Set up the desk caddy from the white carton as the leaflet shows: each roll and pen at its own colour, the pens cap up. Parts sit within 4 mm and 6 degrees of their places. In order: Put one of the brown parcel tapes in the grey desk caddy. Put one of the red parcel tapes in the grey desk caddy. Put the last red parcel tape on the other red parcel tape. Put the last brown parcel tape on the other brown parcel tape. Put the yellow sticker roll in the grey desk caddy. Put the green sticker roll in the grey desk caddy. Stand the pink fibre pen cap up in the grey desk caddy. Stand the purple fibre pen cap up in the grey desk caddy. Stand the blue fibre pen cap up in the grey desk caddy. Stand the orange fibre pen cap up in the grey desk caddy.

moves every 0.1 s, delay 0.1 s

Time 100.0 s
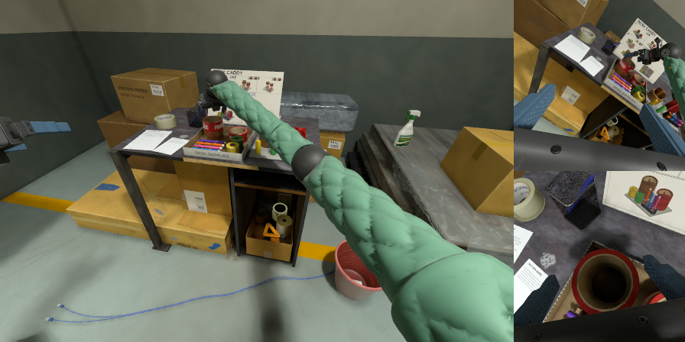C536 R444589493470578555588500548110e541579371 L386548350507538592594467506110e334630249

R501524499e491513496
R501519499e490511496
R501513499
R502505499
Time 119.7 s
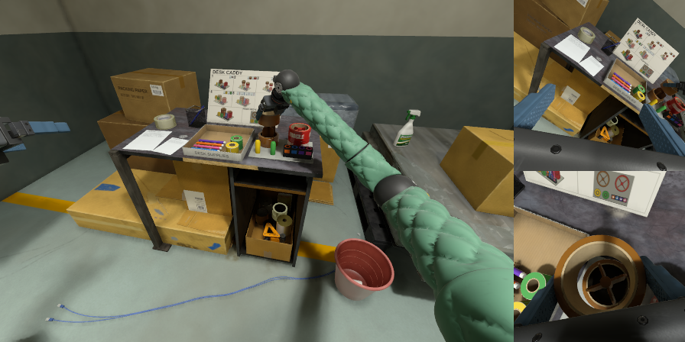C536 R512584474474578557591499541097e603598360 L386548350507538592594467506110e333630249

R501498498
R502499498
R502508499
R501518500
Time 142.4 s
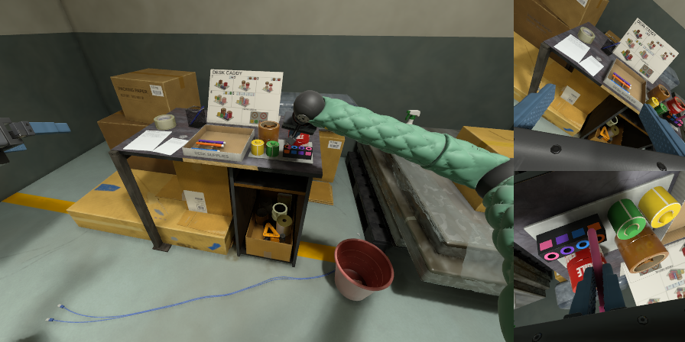C536 R537586434497572569402483512010e648572342 L386548350507538592594467506110e333630249

R534496495510488489500
R533496495509489490500
R530500498507492493500
R524502501504495496500
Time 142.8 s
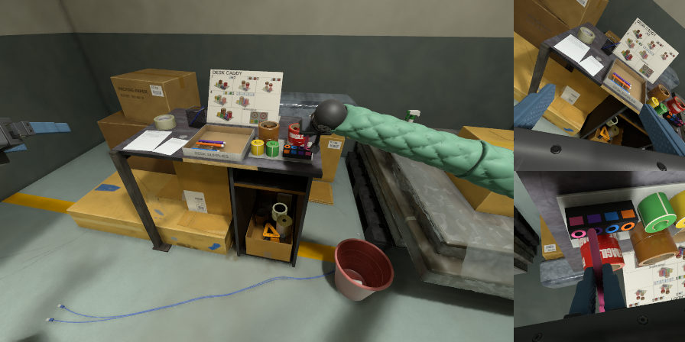C536 R550585433495563578400498495010e660569330 L386548350507538592594467506110e333631249

R513502501
hold
hold
hold
hold
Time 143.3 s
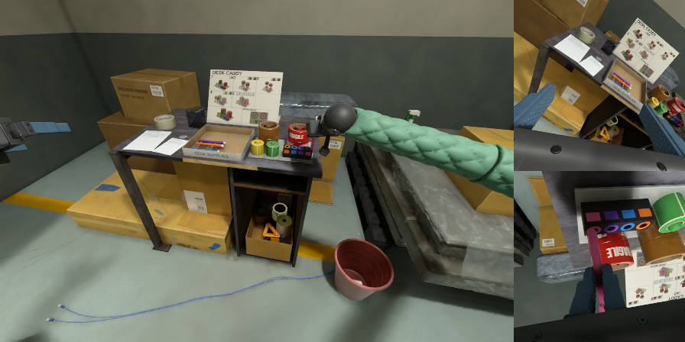C536 R555586433494561579400500492010e665569325 L385548350507538592594467506110e333631249

hold
hold
R499499499
hold
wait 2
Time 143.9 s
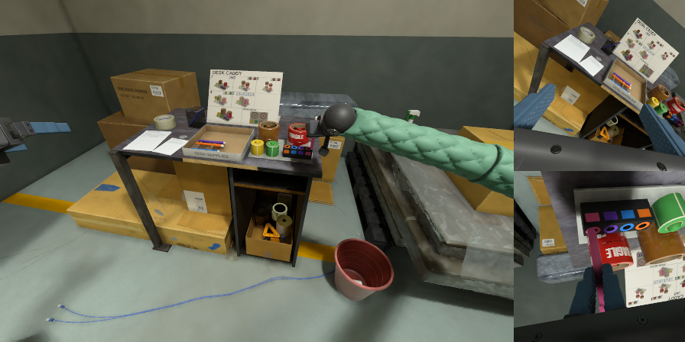C536 R555586433494561579400500492010e665569325 L385548350507538592594467506110e333630249

R500499509
R499500518
R499501518
R499502512
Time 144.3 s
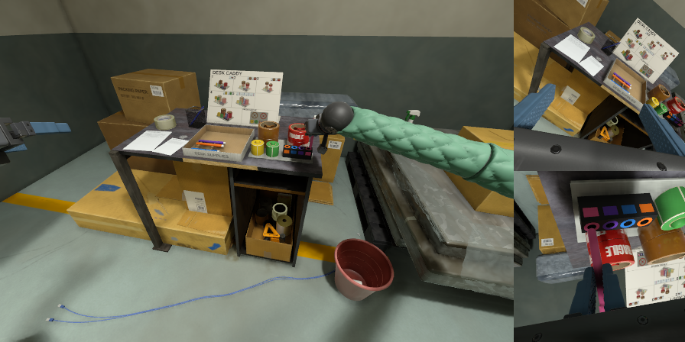C536 R554587438494562579400500492010e663569327 L385548350507538592594467506110e333630249

R500502507
R500502505
R501503503
R500506502
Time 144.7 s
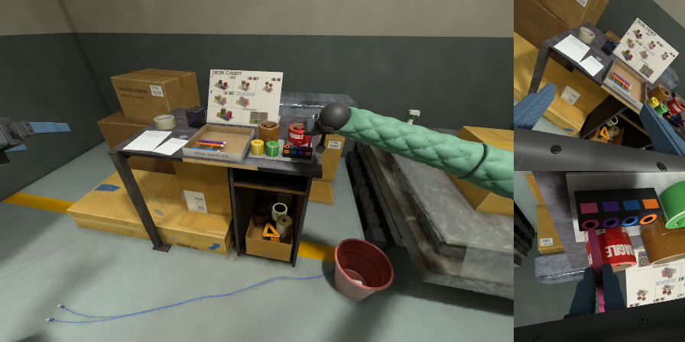C536 R554588441494561579400500492010e662570328 L386548350507538592594467506110e333630249

R500509500
R500513499
R501519499
R501523499
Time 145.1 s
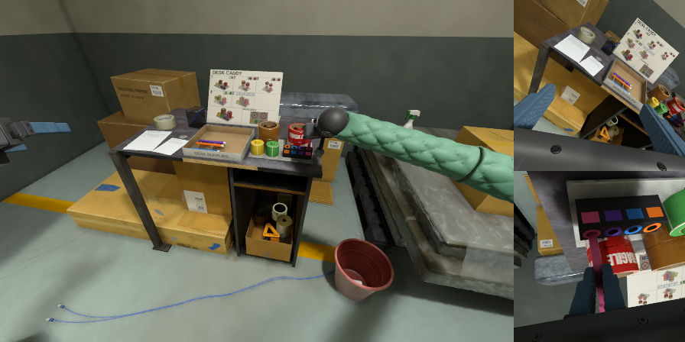C536 R554593442494561579400500492010e661572328 L386548350507538592594467506110e333630249

R501520499
R500515499
R500507499
hold
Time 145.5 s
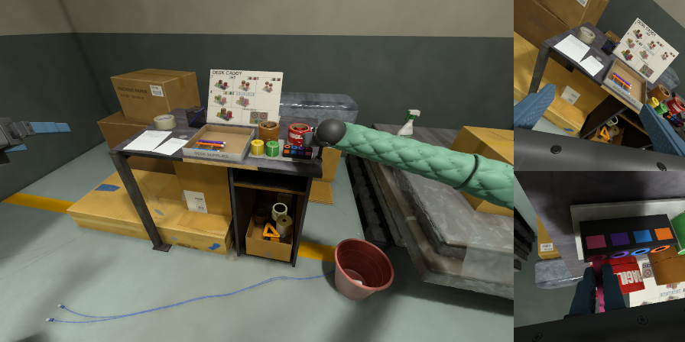C536 R554601442494561579400500492010e662575327 L385548350507538592594467506110e333630249

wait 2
R500499499500500500510
R500499499500500500506
hold
R500498499
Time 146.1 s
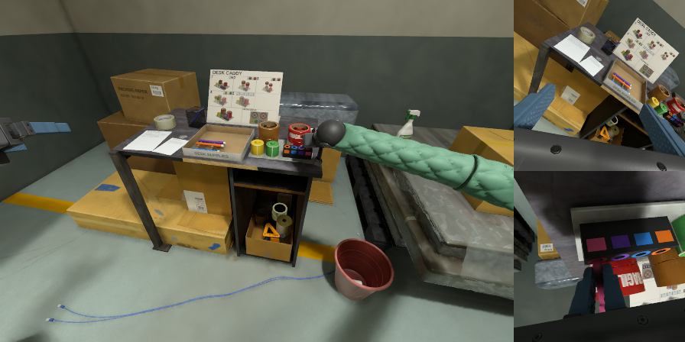C536 R554602442494561579400500492020e662575327 L386548350507538592594467506110e333630249

hold
hold
R500494494
R501487484
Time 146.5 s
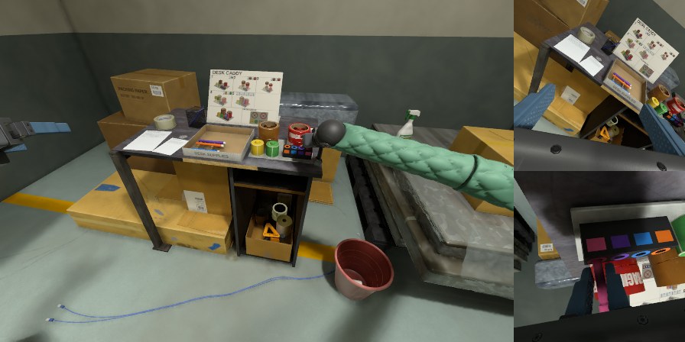C536 R554602442494561579400500492016e662575327 L386548350507538592594467506110e333630249

R501477474498502501500
R500469468496505505500
R492467472493509508500
R482473482491511510500
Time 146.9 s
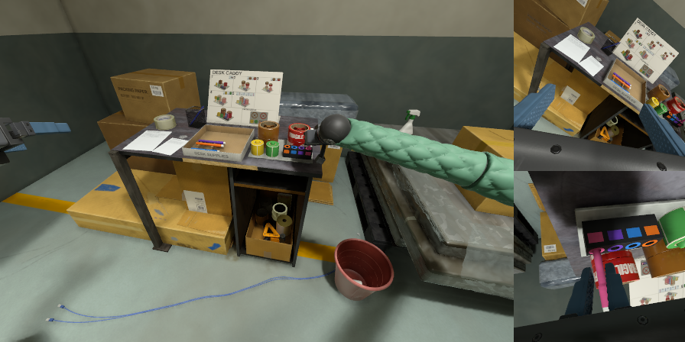C536 R554594433495563577400497495016e664572325 L385548350507538592594468506110e332630249

R471481494489512511500
R466487502489513512500
R464492506489513512500
R464495508490512512500
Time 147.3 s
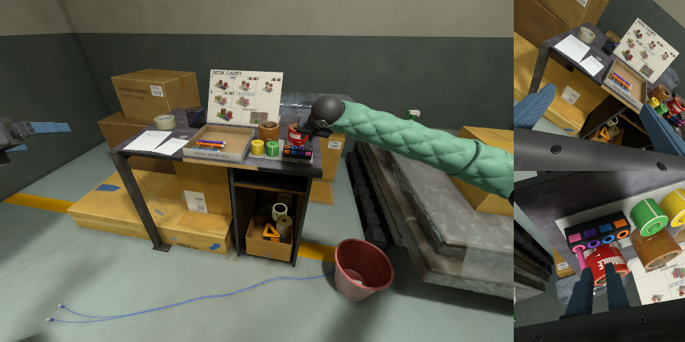C536 R545586429496573568402482513016e656571334 L385548351507538592594467506110e333630249

R463497509490513512500
R465499510490513512500
R465501511490512512500
R465502511490512512500
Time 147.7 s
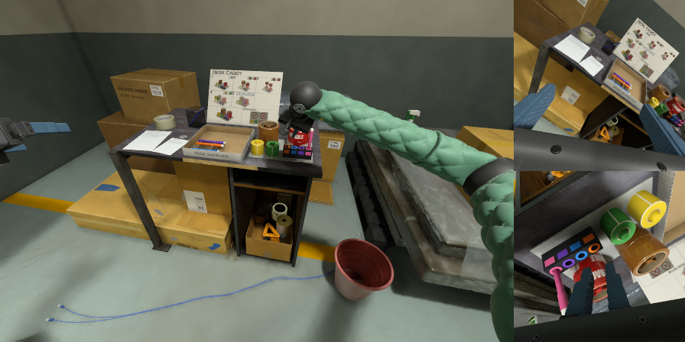C536 R530585433495581558411470534016e641574346 L386548350507538592594467506110e333630249

R465502511490512511500
R465502512490513512500
R465503513490513512500
R465504513490513512500
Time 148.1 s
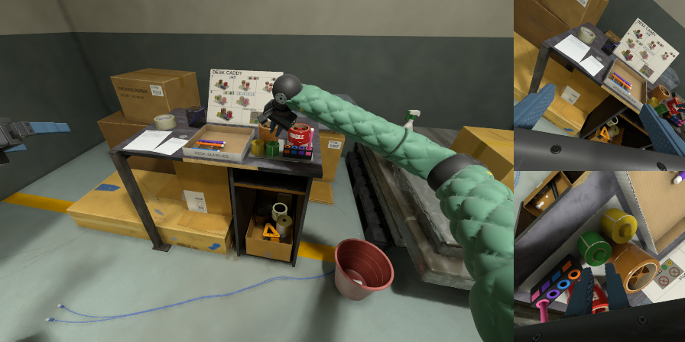C536 R515586438490588547424463553016e627577355 L386548350507538592594467506110e333630249

R466504513490512512500
R465504513490512512500
R466504513490512512500
R466504513491512512500
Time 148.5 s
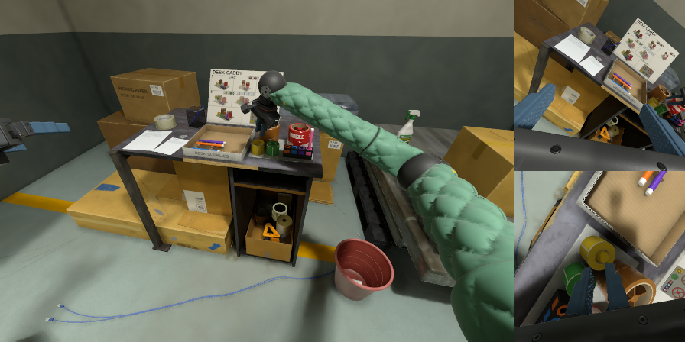C536 R501589443482592535442461572016e612580362 L386548350507538592594467506110e333630249

R466506514491513512500
R467505514491513512500
R466506514490513512500
R467505514490512512500
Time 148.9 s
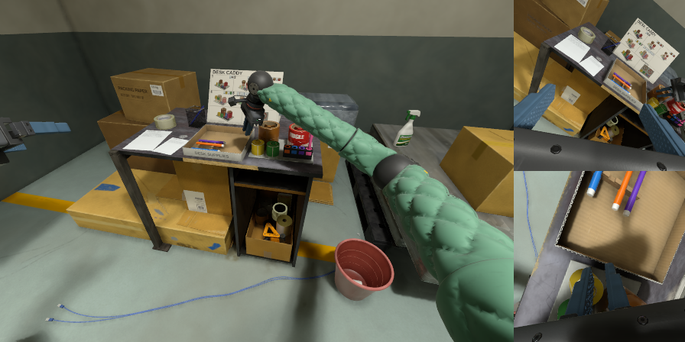C536 R486591449472593526462465586016e598584366 L386548350507538592594467506110e333630249

R466506514490512512500
R466506515490512512500
R467506515491512512500
R467506515491513512500
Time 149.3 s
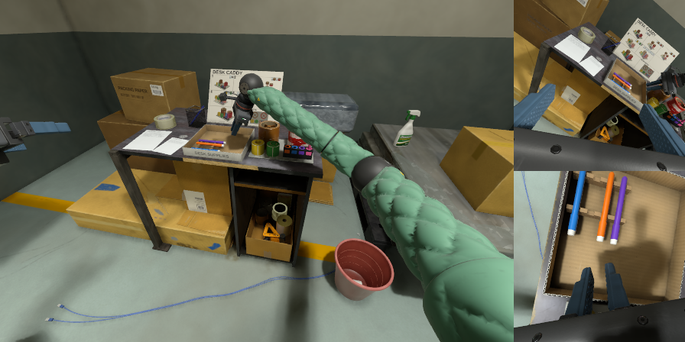C536 R472595455461590518483474595016e584587368 L386548350507538592594467506110e333630249

R466508515490513512500
R467508515491513512500
R467509515491512512500
R467510516491512512500
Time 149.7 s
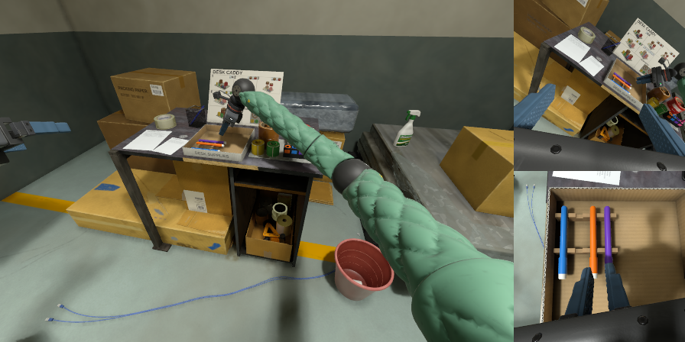C536 R458598462450585513504487599016e571590369 L386548350507538592594467506110e333630249

R470511515492510510500
R478513511496506506500
R487509507499503503500
R495504502
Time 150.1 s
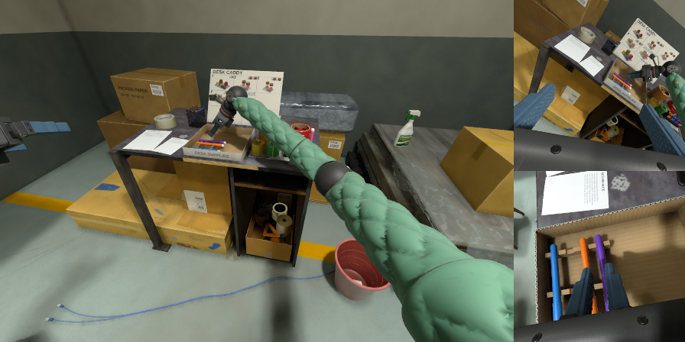C536 R446604468440579511518500598016e559592369 L386548350507538592594467506110e333630249

R500499500
hold
hold
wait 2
R502498499
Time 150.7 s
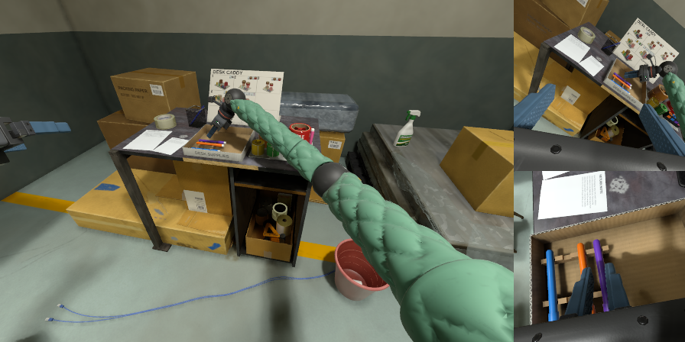C536 R445605469440579512519500598016e558593369 L386548350507538592594467506110e333630249

hold
hold
hold
R501505500
R502512500e490508497
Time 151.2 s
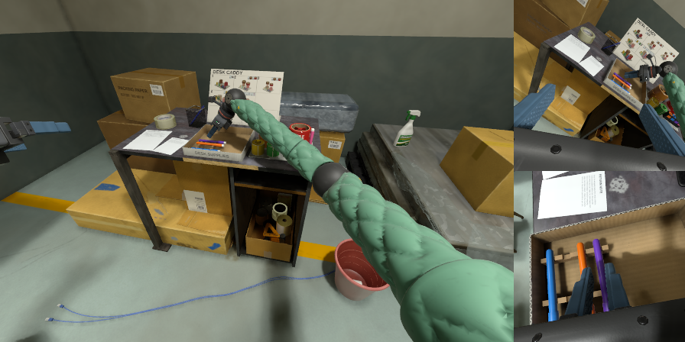C536 R445605469440579512519500598016e558593369 L386548350507538592594467506110e333630249

R502516499
R501514498
R500511499
R501509499
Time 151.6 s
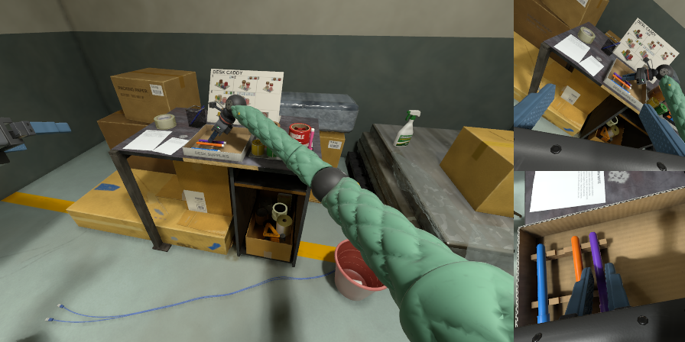C536 R445612469440579512519500598016e557597367 L386548350507538592594467506110e333630249

R501505499
hold
hold
R501497499500500500483
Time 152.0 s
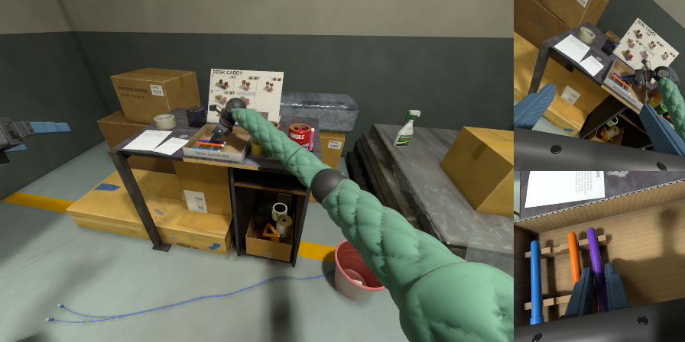C536 R445614469440579512519500598016e557598367 L386548350507538592594467506110e333630249

hold
R501498499
hold
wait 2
R501486499
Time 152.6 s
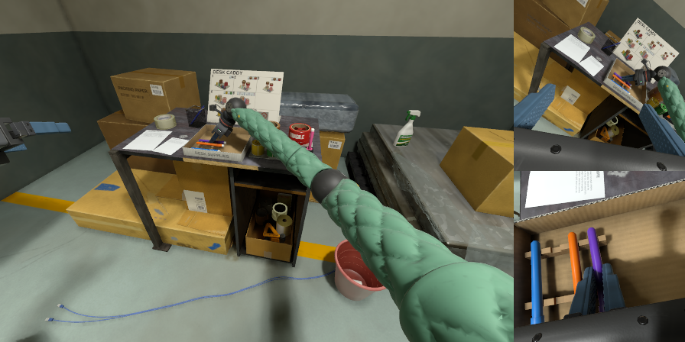C536 R445614469440579512519500598010e557598367 L386548350507538592594467506110e333630249

R502473498500499499500
R509465495503496495500
R518467492506492490500
R526472490509490488500
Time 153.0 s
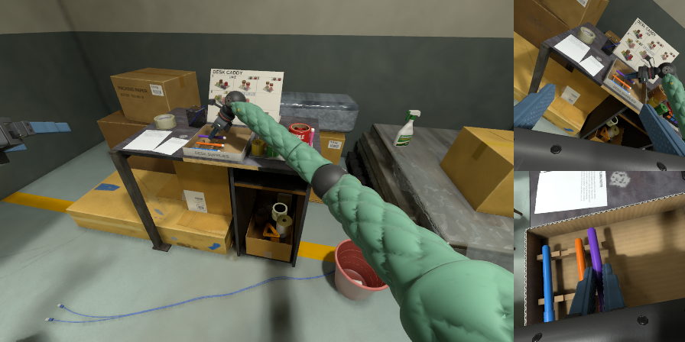C536 R446606468442580512517498599010e558593369 L386548350507538592594467506110e333630249

R529479488509489487500
R531486487508488487500
R532487486508488486500
R532489486508489487500e519491501
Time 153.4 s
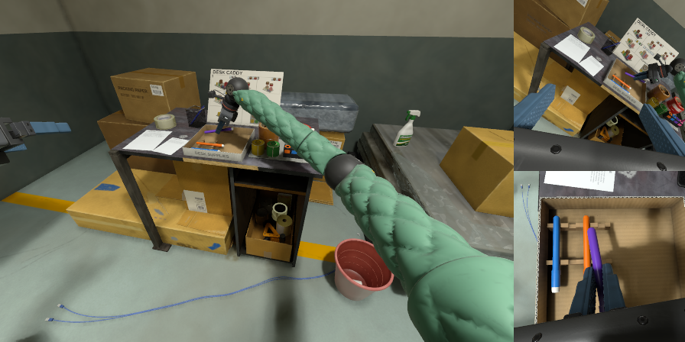C536 R457597464455588515500484599010e568586370 L386548350507538592594467506110e333630249

R533490486509489487500e520494500
R533492486508489487500
R534491486508489486500
R534491487508489487500
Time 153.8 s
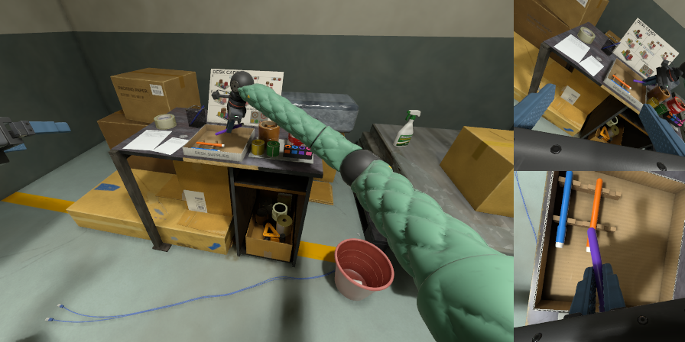C536 R470594458469593520481473594010e579583370 L386548350507538592594467506110e333630249

R534492486509488487500
R534493486508488487500
R533493487508489487500
R534493487508489486500
